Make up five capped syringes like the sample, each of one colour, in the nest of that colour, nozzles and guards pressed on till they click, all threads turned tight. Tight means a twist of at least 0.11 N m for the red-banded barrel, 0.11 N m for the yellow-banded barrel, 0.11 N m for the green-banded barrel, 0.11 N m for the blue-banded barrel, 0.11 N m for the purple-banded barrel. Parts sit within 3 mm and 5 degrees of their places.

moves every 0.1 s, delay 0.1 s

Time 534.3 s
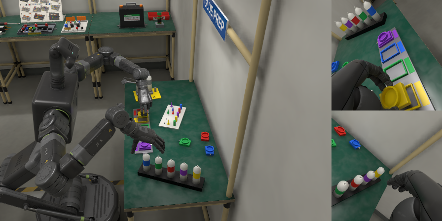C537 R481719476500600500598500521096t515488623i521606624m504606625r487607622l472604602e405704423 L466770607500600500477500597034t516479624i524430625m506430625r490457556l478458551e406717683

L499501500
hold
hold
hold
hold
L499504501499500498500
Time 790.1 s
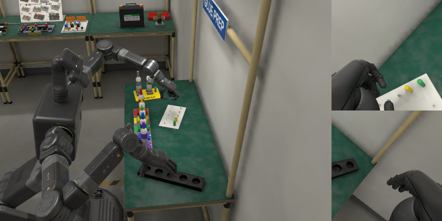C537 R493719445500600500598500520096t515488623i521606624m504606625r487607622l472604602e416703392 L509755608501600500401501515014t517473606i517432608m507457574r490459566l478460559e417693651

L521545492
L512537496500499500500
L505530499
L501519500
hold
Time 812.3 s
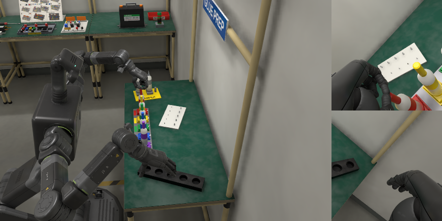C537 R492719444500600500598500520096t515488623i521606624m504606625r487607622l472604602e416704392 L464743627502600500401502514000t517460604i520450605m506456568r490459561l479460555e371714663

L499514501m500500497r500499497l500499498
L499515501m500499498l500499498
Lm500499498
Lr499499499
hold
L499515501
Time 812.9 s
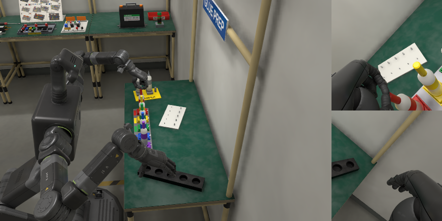C537 R492719444500600500598500520096t515488623i521606624m504606625r487607622l472604602e416704392 L464743627502600500401502514000t517460604i520450605m506455563r490457556l478458551e370714663

hold
L499514501
L499510501
L499505501
L499499501
L499494500
L499490500t502489495
L499487500t502489494
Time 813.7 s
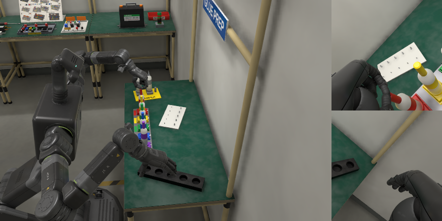C537 R492719445500600500598500520096t515488623i521606624m504606625r487607622l472604602e416704392 L464742627500600499401500514000t517460605i520450607m506455563r490457556l478458551e371714663

L500490500
hold
hold
hold
L500492497
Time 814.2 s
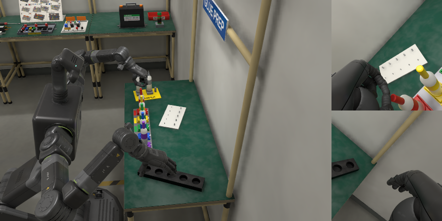C537 R492719445500600500598500520096t515488623i521606624m504606625r487607622l472604602e416704392 L464739627500600500401500514000t517460606i520450607m506455563r490457556l478458551e372713663

L501486491t502493497i501506497m500499498r500499498l500499498
L502483478t501499499i500501499
L503489466i500500499m500500501r501500500l501500500
L504498461i500500499m500501504r500501503l501502503
L504508464t500499499m500501505r500502504
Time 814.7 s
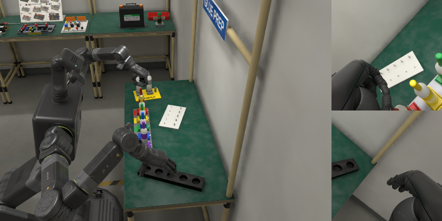C537 R492719445500600500598500520096t515488623i521606624m504606625r487607622l472604602e416704392 L465734615500600500401500514000t517460606i520449607m506455563r490457556l478458551e379707663

R500499500 L502514474r500501503l501501503
L501516484500500500500m500500502r500501502
L500514493
L500511498m500500501r500500501l500501501
L499509500
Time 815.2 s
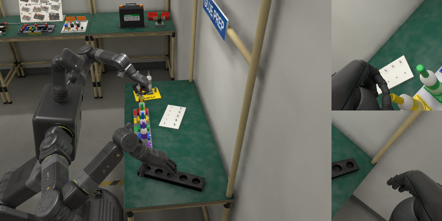C537 R493719445500600500598500520096t515488623i521606624m504606625r487607622l472604602e416704392 L466740607500600500401500514000t517461605i520449607m506456567r490459560l479459554e383705663

L499508501
L500508500
L500509500
L499510501t501494498i501505498m500500501
L499512501t502490496i502509496m500500499r500500499l500499499
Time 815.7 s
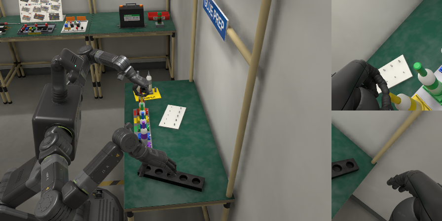C537 R492718445500600500598500520096t515488623i521606624m504606625r487607622l472604602e416703392 L466743607501600500401501514000t517461604i520449606m506456567r490458560l478460555e383706663

L499512502t502489496i501510496m500500498r500499498l500499498
L500513502m500500497r500499497
L500514502m500500497l500499498
Lr499499498
Lm500499498l500499499
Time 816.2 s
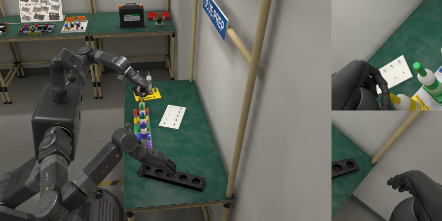C537 R492719444500600500598500520096t515488623i521606624m504606625r487607622l472604602e416704392 L466743607502600500401502514000t517460604i520450605m506456564r490457557l478459552e383706663

hold
Lr500500499
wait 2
L499509502
L499504502
L500498502t502489496
L500494502
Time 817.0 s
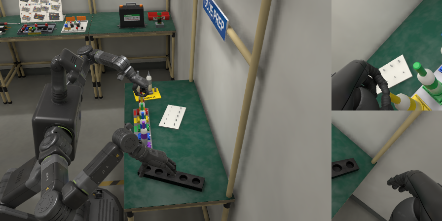C537 R492719445500600500598500520096t515488623i521606624m504606625r487607622l472604602e416704392 L466743607500600500401500514000t517460605i520450606m506455563r490457556l478458551e383706663

L500489501t502489494
L499486500i501510494
L499490500
hold
Lt502489494
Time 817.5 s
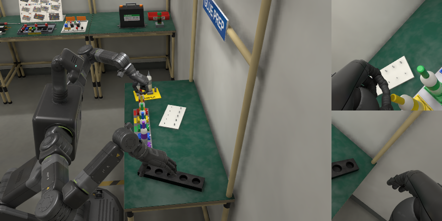C537 R493718445500600500598500520096t515488623i521606624m504606625r487607622l472604602e416704392 L466739608500600500401500514000t517460606i520450607m506455563r490457556l478458551e384705663

hold
L500497499
R499499500 L500491496t502491495i501507495m500500498r500499498l500499498
L500485489t501497498i500502498m500499497
L502485476t501499499i500500499m500500499r500500499l501500500
L503490465m500501503r500501503l501502502
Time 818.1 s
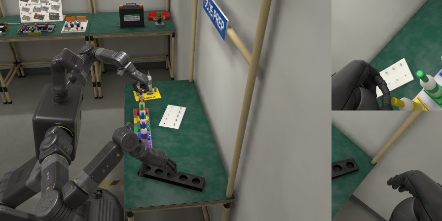C537 R492718445500600500598500520096t515488623i521606624m504606625r487607622l472604602e416704392 L466735605500600500401500514000t517460606i520450607m506454561r490456554l477457550e385703662

L503500461t501499499m500502505r500502504l501502504
L503509465i500501499m500501505r500501504
L502516476r500501503l501501502
L500516486m500500502l501500501e512496496
L499514495e504500499
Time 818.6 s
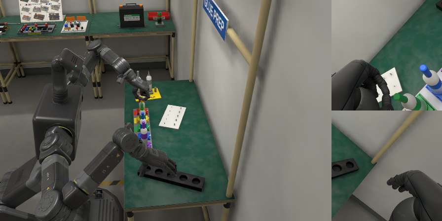C537 R493719445500600500598500520096t515488623i521606624m504606625r487607622l472604602e416704392 L468739589500600500401500514000t517460606i519449607m506456567r490459560l479460554e400695659

L499510499m500500501l500500501e501502500
L499509501m500500501e500503500
L500508501
L500508500
L500509500t501496498i501503499r500500501
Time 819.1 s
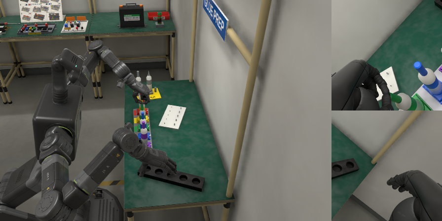C537 R492718445500600500598500520096t515488623i521606624m504606625r487607622l472604602e416704392 L468743588501600500401501514000t517461605i520449606m506456568r490459560l478460555e400696659

L499511501t501491496i501507497r500500499
L499512502t502489495i502510495m500500498r500499498l500499498
L499513502t502489496i501510496m500500497
L499513502r500499497
L499514502t503489496i502510496m500500497l500499498
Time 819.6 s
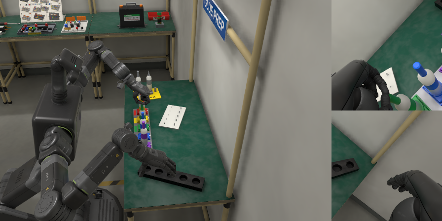C537 R492718444500600500598500520096t515488623i521606624m504606625r487607622l472604602e416704392 L469743588502600500401502514000t516460604i520449605m507456565r490457558l478459553e401696659

Lm500499498
Lm500499498r500499499
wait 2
L499509502
L498504502
L499499502
L499494502
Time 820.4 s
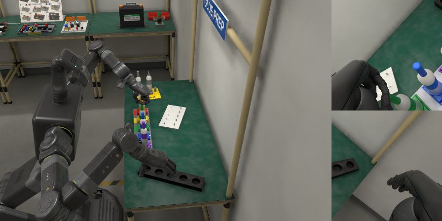C537 R492719444500600500598500520096t515488623i521606624m504606625r487607622l472604602e416704392 L468743588501600500401501514000t516459605i520450606m507455563r490457556l478458551e401696659

L499489502
L499486501t503489494i502510494
L499490500
hold
hold
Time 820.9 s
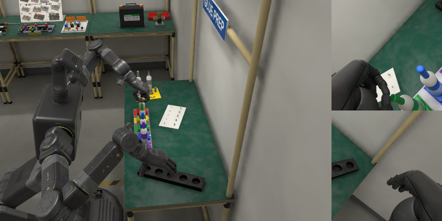C537 R492718445500600500598500520096t515488623i521606624m504606625r487607622l472604602e416704392 L468739588500600500401500514000t516459606i520450607m507455563r490457556l478458551e401695658

hold
L500492497
L500486491t503490495i502508495m500499499r499500498l500500499
R499499500 L501484479t502496498i501503498m500499497r499499498l500499498
L502488467t501499499i500500499m500500499r500500499l500500499
L503498462m500501503r500501502l501501502
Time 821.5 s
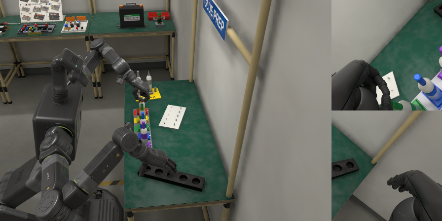C537 R492718445500600500598500520096t515488623i521606624m504606625r487607622l472604602e416704392 L469734581500600500401500514000t517460606i520449607m507454561r490456555l477457550e408690655

L503508464t501499499m500501505r500502504l501502503e533483479
L502515474t501499499m500501505l501501503
L501516485r500501503l501501502
L500514494m500501502l501501502
L499511499i501501500
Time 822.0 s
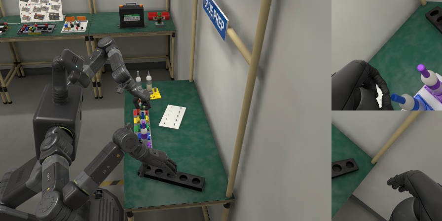C537 R493719444500600500598500520096t515488623i521606624m504606625r487607622l472604602e416704392 L470739569500600500401500514000t517460606i519449607m507456566r490459559l478460554e419685648

L499509500m500500501
L499508501
L499508501
L499509501t501497499i500503499m500500501r500500501
L499511501t502492497i501507497r500499500
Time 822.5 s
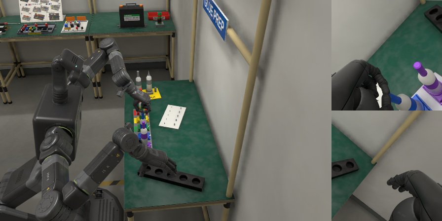C537 R492718444500600500598500520096t515488623i521606624m504606625r487607622l472604602e416704392 L471743568501600500401501514000t517460604i520449606m507456568r490459560l479460555e420688648

L499512502t502489495i501510495m500500498r500499498l500499499
L499512502m500500497l500499498
L498513502i499508497m500500497r500499497
L499514503i500510496m500499497l500499498
Lt504489497r500499498l500499498
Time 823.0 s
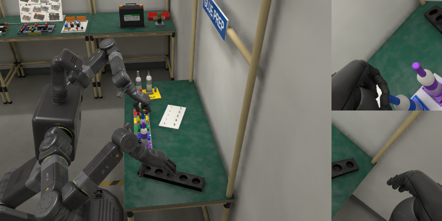C537 R492718444500600500598500520096t515488623i521606624m504606625r487607622l472604602e416704392 L471743568502600500401502515000t515459603i520450605m507456565r490457557l478459552e421688648

Li502510496
hold
Lm500500499
hold
hold
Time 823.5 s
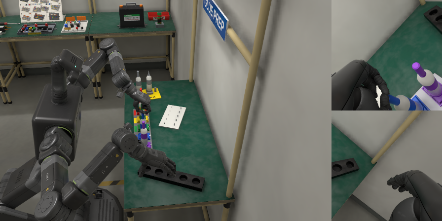C537 R492718444500600500598500520096t515488623i521606624m504606625r487607622l472604602e416704392 L471743568502600500401502515000t515459603i520450605m507455563r490457556l478458551e421688648

L498509504
L498504504
L499499503
L499494503
L499490502t504490495i502510494
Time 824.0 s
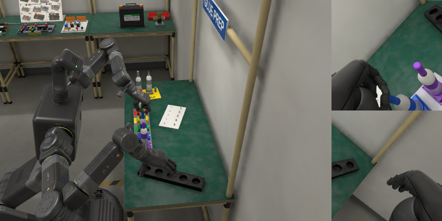C537 R492719445500600500598500520096t515488623i521606624m504606625r487607622l472604602e416704392 L471743568500600500401500514000t515459605i519450607m507455562r490457556l478458551e420688648

L499487501e496491499
L498490500i502509493
hold
Lm500500501
Lt504490494i502510493
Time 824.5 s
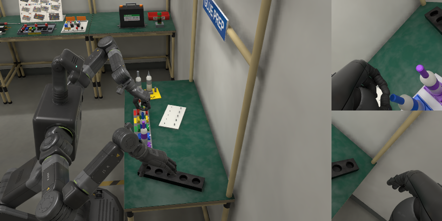C537 R492718445500600500598500520096t515488623i521606624m504606625r487607622l472604602e416704392 L470739569500600500401500514000t515459605i520450607m507455563r490457556l478458551e419685647

Lt504491495i502508494m500499499r500500499l500499499
Lt503497498i501503497m500499497r500499498l500499498
Lt503500499i501500499m500500499r500500499l500500499
L499500502m500501503r500501502l501501502
Lt502500500m500501505r500502503l501502503
Lm500501504r500501504l501501503
Lm500501503r500501503l501501503
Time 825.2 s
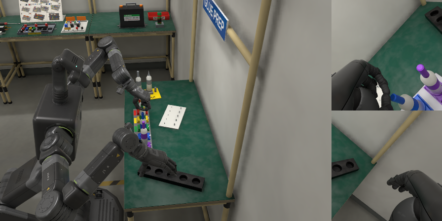C537 R492718445500600500598500520096t515488623i521606624m504606625r487607622l472604602e416704392 L470739569500600500401500514000t517460605i520449607m507455564r490458557l478459552e419685648

hold
Lm500500502
L499495498
L500489495
L501485485
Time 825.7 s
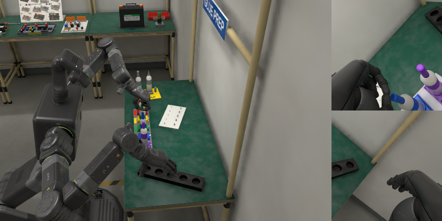C537 R492718445500600500598500520096t515488623i521606624m504606625r487607622l472604602e416704392 L470739569500600500401500514000t517460605i520449607m507456568r490459560l479460554e419685647

L502486472
L503493463
L504502461e531485466
L503511468
L501515479
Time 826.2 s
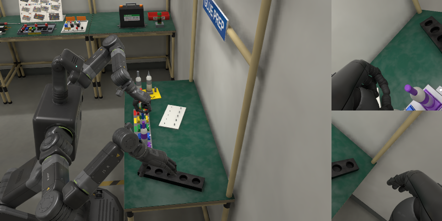C537 R493718444500600500598500520096t515488623i521606624m504606625r487607622l472604602e416704392 L472735555500600500401500514000t517460605i520449607m507456568r490459560l479460554e430678636

L500515490
L499512497
L499510500
L499509501
L499508501
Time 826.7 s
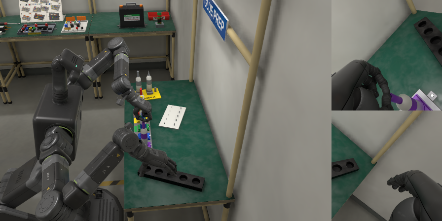C537 R493718445500600500598500520096t515488623i521606624m504606625r487607622l472604602e416704392 L473742549500600500401500514000t517460605i520449607m507456568r490459560l479460554e436680630

L499508501
L499510502t501495498i500504498r500500501
L499512502t502490496i501508496m500500499r500500499l500500499
L499513503t502489495i501510495m500500497r500499498l500499498
L499513503t503489496
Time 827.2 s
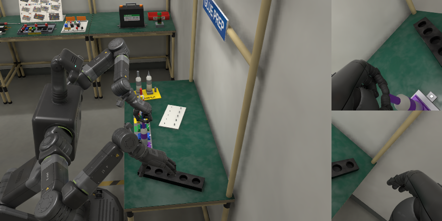C537 R492718444500600500598500520096t515488623i521606624m504606625r487607622l472604602e416704392 L473743549501600499401501514000t516460604i520449605m507456568r490459560l479460554e437681631

L499514503m500500497r499499497l500499498
Lt503488496m500499498
Lm500499498
L499515503l500500499
hold
Lr500499499
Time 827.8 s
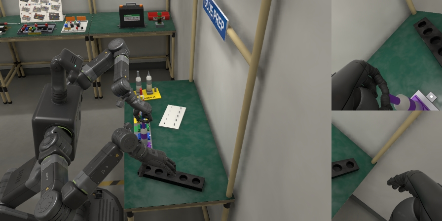C537 R492718444500600500598500520096t515488623i521606624m504606625r487607622l472604602e416704392 L473743549502600499401502514000t516460603i520449605m507455563r490457556l478459551e437681631

hold
L499514503
L499509503
L499504503e499496499
L499499503e498495499
L499494502
L499490502i502511495
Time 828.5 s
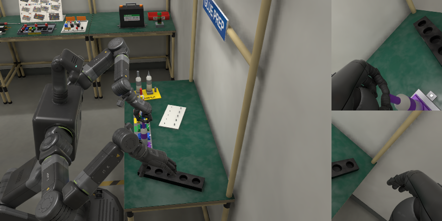C537 R493719444500600500598500520096t515488623i521606624m504606625r487607622l472604602e416704392 L473743549500600500401500514000t516459606i520449607m507455563r490457556l478459551e436680630

L499487501i502511494
L498490501
Li502510493
hold
hold
L499499501
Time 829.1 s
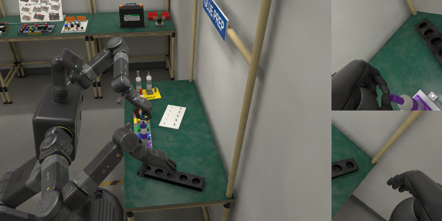C537 R493718445500600500598500520096t515488623i521606624m504606625r487607622l472604602e416703392 L473739549500600500401500514000t516459606i520450607m507455563r490457556l478459551e435678631

Lt502492495i501507495m500499498r500499498l500499499
Lt502498498i500502498m500499497l500499498
Lt502499499i500500499m499500500r500501500l501500500
L499496502t501500499i500499499m500501502r500501502l500501501
L499487506500499500500t501505501i500494501m500501505r500500503l501501503
R499498501 L499478515t500512501i498486501m500501506r500502508l501502506
